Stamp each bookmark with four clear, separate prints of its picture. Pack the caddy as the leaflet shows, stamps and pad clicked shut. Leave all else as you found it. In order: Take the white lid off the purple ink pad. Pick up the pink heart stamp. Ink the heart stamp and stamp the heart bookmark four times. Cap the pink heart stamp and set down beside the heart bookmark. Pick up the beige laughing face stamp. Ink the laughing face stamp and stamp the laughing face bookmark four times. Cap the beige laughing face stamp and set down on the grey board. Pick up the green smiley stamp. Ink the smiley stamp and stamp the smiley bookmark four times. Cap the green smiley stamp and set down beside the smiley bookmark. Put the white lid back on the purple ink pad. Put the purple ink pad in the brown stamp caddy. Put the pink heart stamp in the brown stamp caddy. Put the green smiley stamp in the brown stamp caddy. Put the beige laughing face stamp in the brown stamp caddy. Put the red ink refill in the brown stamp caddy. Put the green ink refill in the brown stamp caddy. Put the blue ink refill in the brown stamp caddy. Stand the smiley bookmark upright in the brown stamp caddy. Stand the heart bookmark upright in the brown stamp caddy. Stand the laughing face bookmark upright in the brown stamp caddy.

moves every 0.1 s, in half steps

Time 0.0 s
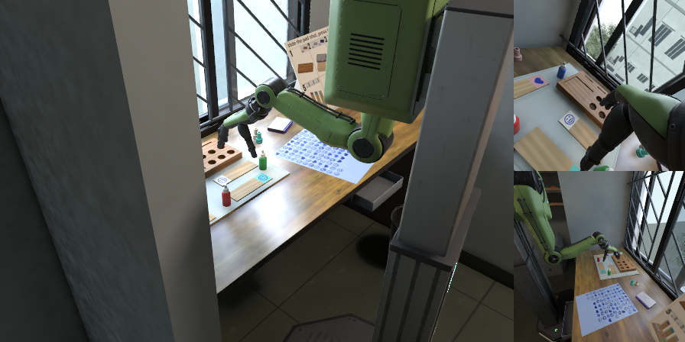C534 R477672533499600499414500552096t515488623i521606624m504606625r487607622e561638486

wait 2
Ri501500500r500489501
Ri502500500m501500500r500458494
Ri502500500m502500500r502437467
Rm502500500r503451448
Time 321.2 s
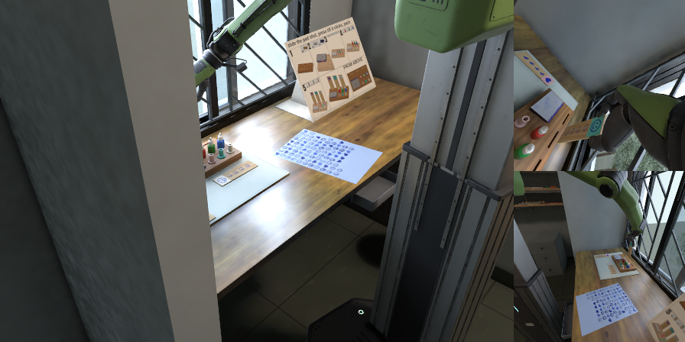C534 R440648558463592511434483427024t514519624i515572625m507544570r490541562e521557555

R504522500
R502508499501500504500
hold
hold
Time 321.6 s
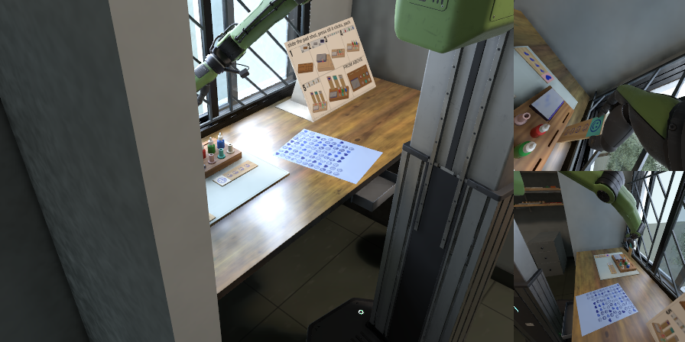C534 R440650558461591512434481427024t514519624i515572625m507544570r490541562e523561553

hold
hold
hold
hold
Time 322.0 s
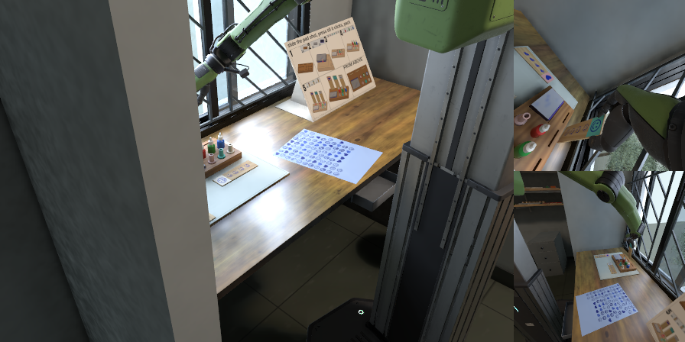C534 R440650558461591512434481427024t514519624i515572625m507544570r490541562e522561553

hold
Rt501508499i501492499
Rt501513498i502487498m500500498r500501498
Rt501516497i502484497m500500497r500500497
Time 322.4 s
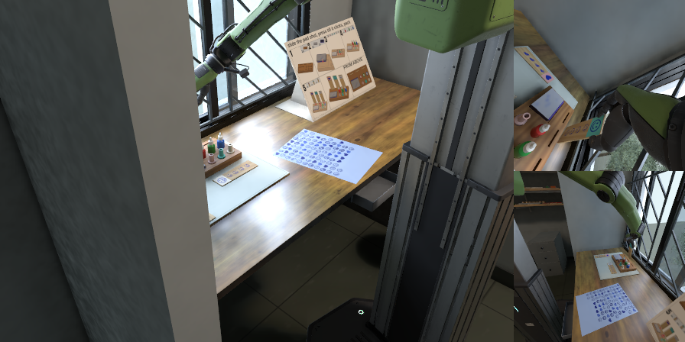C534 R440650558461591512434481427023t514520624i515572625m507544569r490541562e522561553

Rm500500497r500500497
Rm500500497r500501497
Rm500500497r500501497
hold
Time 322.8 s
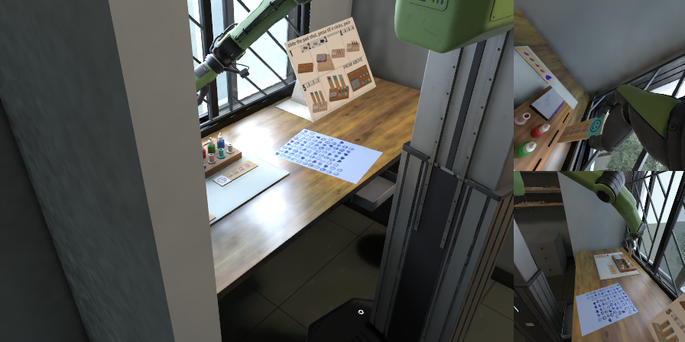C534 R440650558461591512434481427023t514520624i515571625m507544564r490542557e522561553

Rm500501498r499501498
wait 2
R506506493
R511514489
R513516489
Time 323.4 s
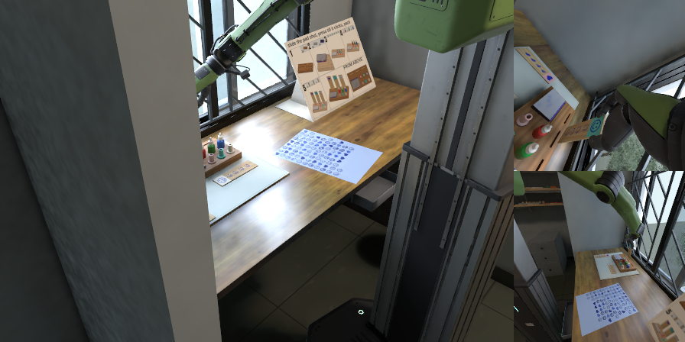C534 R441651557461591512434481427023t514520624i515571625m507545563r489543556e523562553

R511514489
R508514493503502501500
R508514493
R519512482496500495500
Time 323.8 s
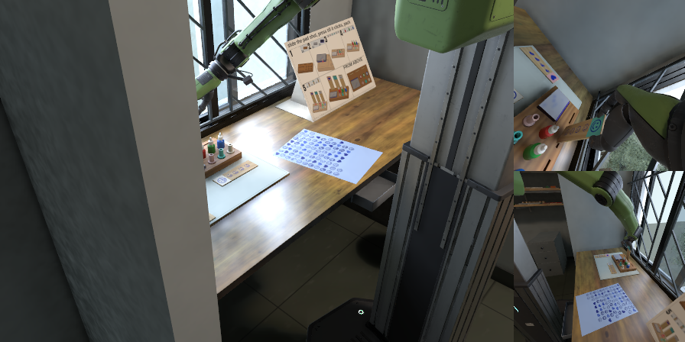C534 R443654555461591513434482427023t514520624i515571625m507545563r489543556e525564553

R532510468492496490500
R538510466489496487500
R534510467489498489500
R531512469492498490500
